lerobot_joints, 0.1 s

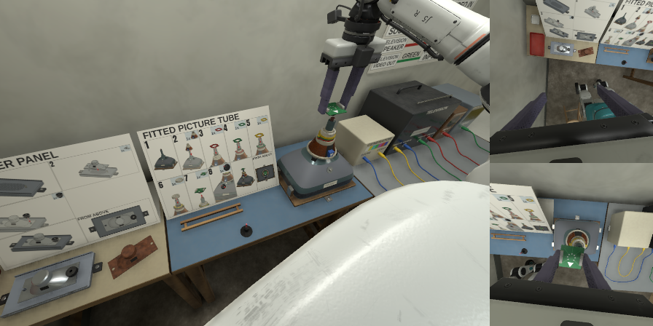R joints 100 81 -81 86 -89 109 -156, 399 -539 324, 0 1 -100, -33 -94 -1, 55. L joints 153 42 -113 91 135 -111 48, 364 242 545, 0 0 -100, 0 -100 0, 128. Torso joints 386. Base. Head -36 46. Camera 136 -47 616, 56 -40 -72, -58 -81 0
{"right_j1.pos": 100.1, "right_j2.pos": 81.2, "right_j3.pos": -81.1, "right_j4.pos": 85.8, "right_j5.pos": -89.3, "right_j6.pos": 109.1, "right_j7.pos": -155.9, "right_grip.pos": 43, "left_j1.pos": 152.7, "left_j2.pos": 42.2, "left_j3.pos": -113.1, "left_j4.pos": 90.6, "left_j5.pos": 135.3, "left_j6.pos": -111.1, "left_j7.pos": 47.6, "left_grip.pos": 100, "t1.pos": 385.9, "forward.pos": 0.0, "left.pos": 0.0, "turn_left.pos": 0.0, "pan.pos": -35.6, "tilt.pos": 46.0}

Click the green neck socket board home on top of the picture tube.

{"right_j1.pos": 98.9, "right_j2.pos": 81.7, "right_j3.pos": -81.3, "right_j4.pos": 82.5, "right_j5.pos": -91.3, "right_j6.pos": 107.6, "right_j7.pos": -164.1, "right_grip.pos": 35, "left_j1.pos": 152.7, "left_j2.pos": 42.2, "left_j3.pos": -113.2, "left_j4.pos": 90.5, "left_j5.pos": 135.3, "left_j6.pos": -111.2, "left_j7.pos": 47.5, "left_grip.pos": 100, "t1.pos": 385.9, "forward.pos": 0.0, "left.pos": 0.0, "turn_left.pos": 0.0, "pan.pos": -35.5, "tilt.pos": 46.0}
